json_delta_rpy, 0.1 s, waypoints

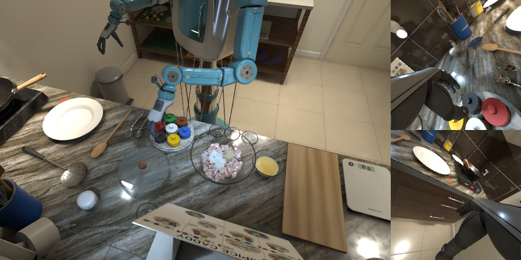R 382 -405 103, 0 0 -100, 100 0 0, 96, tips 15 -12 123, 21 106 124, 4 106 125. L 490 269 104, -1 0 -100, -91 -41 1, 46, tips 15 -17 124, 24 -77 126, 6 -77 126. Base. Camera 724 812 796, -38 -50 -78, -79 62 -1

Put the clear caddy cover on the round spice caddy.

{"right": {"position": {"x": 0.5, "y": 0.6, "z": -0.4}}, "left": {"position": {"x": 59.9, "y": 42.0, "z": 9.1}, "rotation": {"roll": -0.2, "pitch": -0.4, "yaw": 1.4}, "grip": 0.47, "thumb": {"thumb_x": 0.1, "thumb_y": 0.4, "thumb_z": 0.0}, "index": {"index_x": 0.0, "index_y": -0.1, "index_z": 0.0}, "middle": {"middle_x": 0.0, "middle_y": -0.1, "middle_z": 0.0}}, "base": {"forward": 0.0, "left": -0.5, "turn_left": 0.0}}
